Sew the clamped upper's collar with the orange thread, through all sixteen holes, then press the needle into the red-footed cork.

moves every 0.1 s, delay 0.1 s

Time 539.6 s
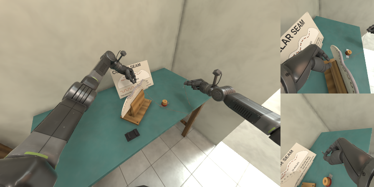C540 R574595392422532553560514579000t515539624i516553626m507544571r490541563l478539557e614571270 L488595400547576455458475413001t515465625i516442625m506456574r490460566l479461559e441562324 E514535

R460503503508499520500
R460503502508500520500
R459503500508500520500
R459502498508500520500
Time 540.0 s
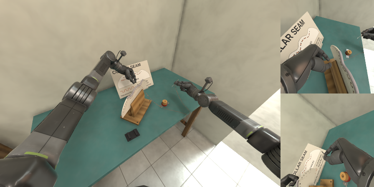C540 R558596394416504554554521582000t515539624i516553626m507544571r490541563l478539557e607582273 L488595400547576455458475413001t515465625i516442625m506456574r490460566l479461559e441562324 E514535

R459501496507501520500e474524506
R459501495507502520500e472524505
R459500494507502521500e470524505
R459500492507502521500e467524504
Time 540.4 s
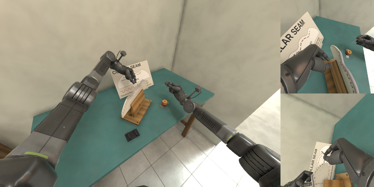C540 R543596394420476555548527583000t515539624i516553626m507544571r490541563l478539557e597592274 L488595400547576455458475413001t515465625i516442625m506456574r490460566l479461559e441562324 E514535

R460499491507503521500e464523503
R459498490506504520500e461522502 L500498498
R459498489505504520500
R464497490504504518500
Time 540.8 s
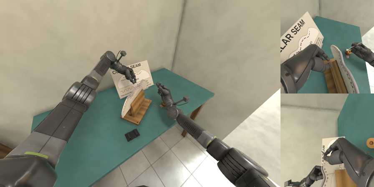C540 R527595391433450554543533584000t515539624i516553626m507544571r490541563l478539557e583602275 L488595400547576455458475413001t515465625i516442625m506456574r490460566l479461559e441562324 E514535

R470498490503504515500
R477497492502503511500
R485498494501502508500
R493497497
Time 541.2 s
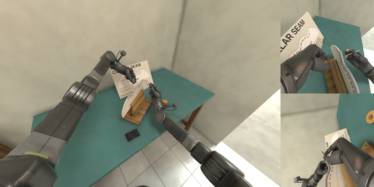C540 R516594388446436555541538583000t515539624i516553626m507544571r490541563l478539557e570608275 L488595400547576455458475413001t515465625i516442625m506456574r490460566l479461559e442562324 E514535

R498499498
hold
hold
hold
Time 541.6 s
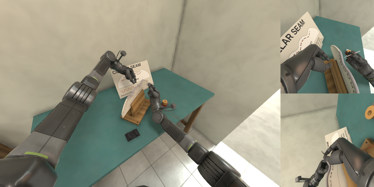C540 R515594387448435555540539583000t515539624i516553626m507544571r490541563l478539557e567608275 L488595400547576455458475413001t515465625i516442625m506456574r490460566l479461559e441562324 E514535

hold
hold
R502498499
hold
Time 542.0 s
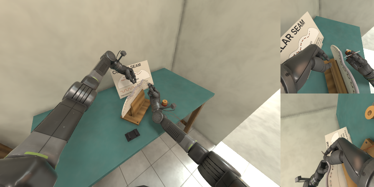C540 R515594387448435555540539583000t515539624i516553626m507544571r490541563l478539557e567608275 L488595400547576455458475413001t515465625i516442625m506456574r490460566l479461559e442562324 E514535

R502498499
hold
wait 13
R498500501501498500500
R495500503502497501500
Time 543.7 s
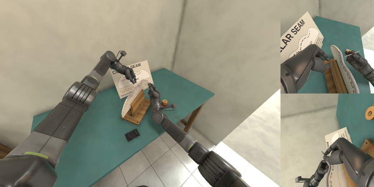C540 R515594387448435555540539583000t515539624i516553626m507544571r490541563l478539557e567608275 L488595400547576455458475413001t515465625i516442625m506456574r490460566l479461559e441562324 E514535

R494499504502497501500
R495499502
R496500501500498500500
R496500500500499500500
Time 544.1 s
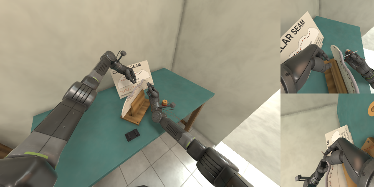C540 R513594389447433552537537585000t515539624i516553626m507544571r490541563l478539557e566606277 L488595400547576455458475413001t515465625i516442625m506456574r490460566l479461559e441562324 E514535

R496499501e496494506
R496500500e498493506
R499501499499499496500e506493505
R500502497497497493500
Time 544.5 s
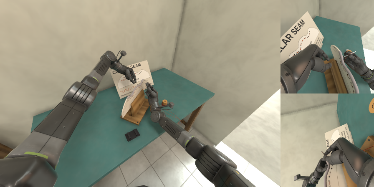C540 R511595390446433552536537585000t515539624i516553626m507544571r490541563l478539557e565604279 L488595400547576455458475413001t515465625i516442625m506456574r490460566l479461559e441562324 E514535

R502501497496496490500
R501501497496495490500
R501500498495495489500
R500499498495495489500
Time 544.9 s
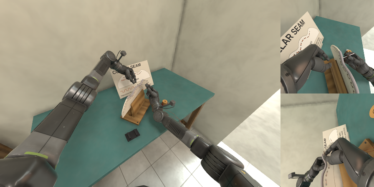C540 R511596389437443552536537585000t515539624i516553626m507544571r490541563l478539557e570603279 L488595400547576455458475413001t515465625i516442625m506456574r490460566l479461559e441562324 E514535

R499499498496495490500
R499499499497496491500
R499498500497497492500
R500498499497497494500
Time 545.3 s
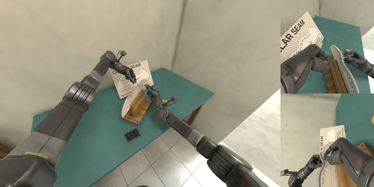C540 R510597389426455550536537586000t515539624i516553626m507544571r490541563l478539557e575602278 L488595400547576455458475413001t515465625i516442625m506456574r490460566l479461559e441562324 E514535

hold
hold
hold
R500498499
